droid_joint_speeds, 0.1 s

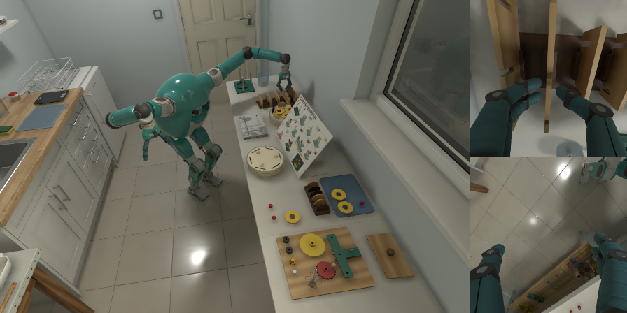R joints -66 98 123 93 -71 115 101, 353 -524 246, 0 0 -100, 0 100 0, 126, tips 0 -75 146, 12 74 147, -12 74 147. L joints 112 108 -83 81 -76 89 -133, 473 576 84, 0 1 -100, -67 -75 -1, 20, tips 0 19 146, 12 -18 147, -12 -18 147. Torso joints 320. Base. Camera 1329 -1064 1110, -48 56 -68, 80 60 -7

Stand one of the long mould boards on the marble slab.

[0.00, 0.00, 0.00, 0.00, 0.00, 0.00, 0.00, 0.00, 0.000, 0.000, 0.000, 0.000, 0.000, 0.000, 0.000, 0.000, 0.000, -0.09, -0.01, -0.04, 0.04, 0.02, -0.14, 0.01, 0.91, 0.000, -0.014, 0.000, 0.000, 0.014, 0.000, 0.000, 0.013, 0.000, 0.000, 0.000, 0.000, 0.00]
